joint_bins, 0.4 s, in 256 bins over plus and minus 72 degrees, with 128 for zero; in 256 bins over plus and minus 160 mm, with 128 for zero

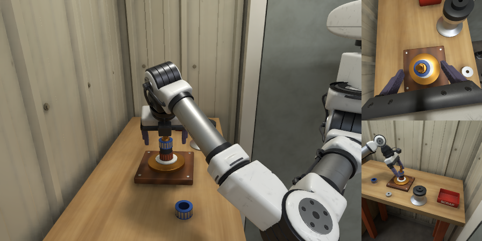R joints -50 79 60 108 76 95 29, 704 -88 950, 2 -50 -86, -100 -3 -1, 94. Torso joints 526. Camera 679 551 1249, -3 -93 -35, -100 3 -1

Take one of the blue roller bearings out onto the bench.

128 128 128 128 128 128 128 124 128
